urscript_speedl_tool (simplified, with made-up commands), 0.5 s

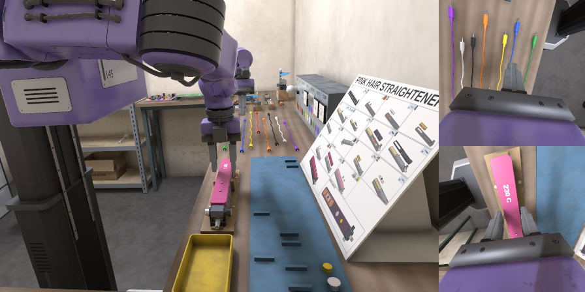R -7 279 672, 0 100 1, 99 0 -10, 38. L 74 227 1073, -4 94 -34, -99 0 11, 0. Base. Camera 348, -2 32 95, 100 7 0

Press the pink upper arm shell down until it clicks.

right: speedl(in_tool([-0.029, 0.000, 0.000, 0.00, -0.01, 0.00]), a=5)
right: rq_move(255)
left: speedl(in_tool([0.000, 0.000, 0.000, 0.00, 0.00, 0.00]), a=5)
left: rq_move(255)
set_base([0.000, 0.000, 0.000])
